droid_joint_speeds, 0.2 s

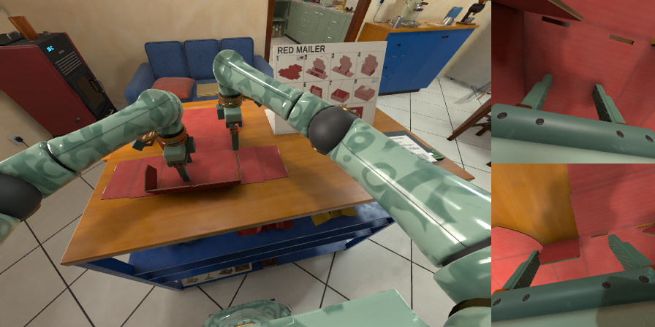R joints 91 3 -66 50 110 -125 -1, 632 -60 53, 1 0 -100, -100 5 -1, 109. L joints 86 24 -75 87 116 -121 10, 544 104 15, 0 -1 -100, 100 -4 0, 66. Torso joints 246. Base. Head -11 49. Camera 180 -15 418, 65 -13 -75, -19 -98 0

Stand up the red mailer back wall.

[0.03, 0.08, -0.01, 0.19, 0.22, -0.17, 0.22, 0.01, 0.00, 0.00, 0.00, 0.01, 0.00, 0.00, 0.01, 0.39, 0.000, 0.000, 0.000, 0.00, 0.00, 0.00]
